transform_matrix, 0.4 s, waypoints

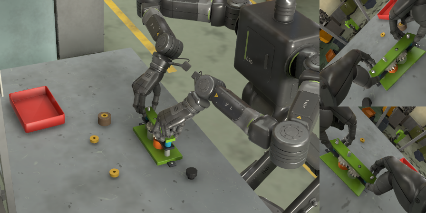R 435 -83 90, -1 6 -100, 96 28 1, 27, tips 16 23 124, 24 68 126, 6 63 125, -10 43 56, -22 42 51. L 436 70 90, 0 -8 -100, -96 29 -2, 27, tips 16 -23 124, 24 -68 126, 7 -63 125, -10 -43 56, -22 -42 51. Base. Camera 1080 1219 1106, -39 -73 -57, -90 43 6
right matrix: -0.281 0.960 -0.010 0.435 0.958 0.281 0.061 -0.083 0.062 0.008 -0.998 0.090; gripper: 0.027; thumb: 0.016 0.023 0.124; index: 0.024 0.068 0.126; middle: 0.006 0.063 0.125; ring: -0.010 0.043 0.056; little: -0.022 0.042 0.051
left matrix: -0.292 -0.956 -0.002 0.436 -0.953 0.291 -0.078 0.070 0.075 -0.020 -0.997 0.090; gripper: 0.027; thumb: 0.016 -0.023 0.124; index: 0.024 -0.068 0.126; middle: 0.007 -0.063 0.125; ring: -0.010 -0.043 0.056; little: -0.022 -0.042 0.051
base: 0.000 0.000 0.000

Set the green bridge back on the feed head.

right matrix: -0.281 0.960 -0.011 0.435 0.958 0.281 0.061 -0.082 0.062 0.007 -0.998 0.090; gripper: 0.028; thumb: 0.016 0.021 0.124; index: 0.024 0.069 0.126; middle: 0.006 0.064 0.125; little: -0.021 0.041 0.051
left matrix: -0.298 -0.954 -0.002 0.435 -0.951 0.298 -0.078 0.070 0.075 -0.021 -0.997 0.091; gripper: 0.028; thumb: 0.016 -0.022 0.124; index: 0.024 -0.069 0.126; middle: 0.007 -0.064 0.125; ring: -0.011 -0.042 0.056
